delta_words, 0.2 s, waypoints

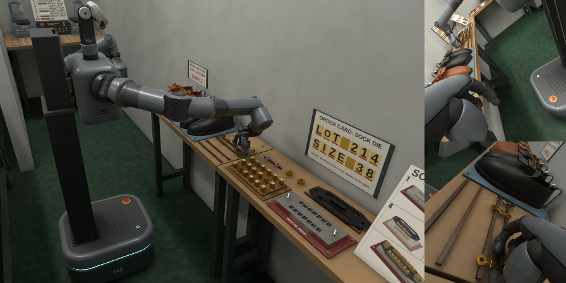R 149 718 1224, -6 99 -9, -35 7 94, 11, tips 17 27 107, 26 66 109, 6 44 75, -13 40 67. L -528 609 1832, 2 100 1, -64 0 77, 45, tips 17 -4 124, 27 -88 125, 6 -44 75, -13 -40 66. Base. Camera 1485, 2 48 88, 100 -3 0

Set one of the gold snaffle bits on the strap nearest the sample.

R right 0 close 7t500505500i500495500m500500500r500500500 L right 0 close 1t500500500i500500500m500500500r500500500 B500500500
